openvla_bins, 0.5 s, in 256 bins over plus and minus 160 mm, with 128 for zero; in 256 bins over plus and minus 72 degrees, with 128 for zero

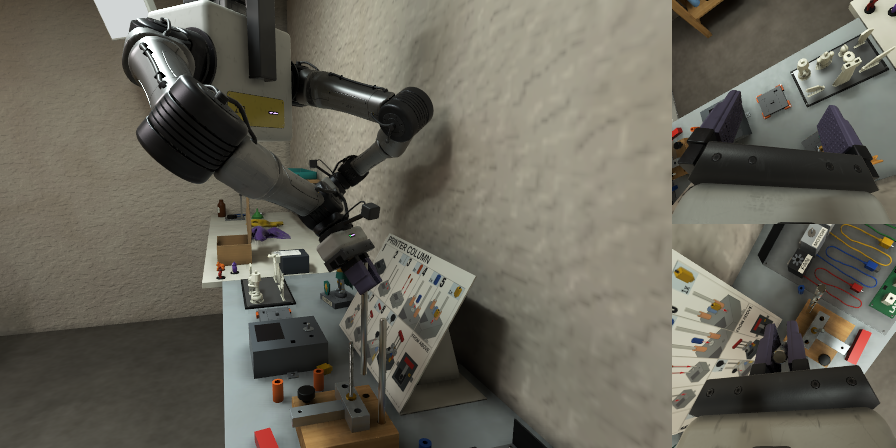R 58 107 757, 53 82 -23, -57 15 -81, 11. L -79 -50 1283, -76 65 7, 26 20 95, 94. Camera 505, 0 -98 -18

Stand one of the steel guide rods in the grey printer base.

94 89 194 128 114 126 0 128 128 128 128 128 128 255
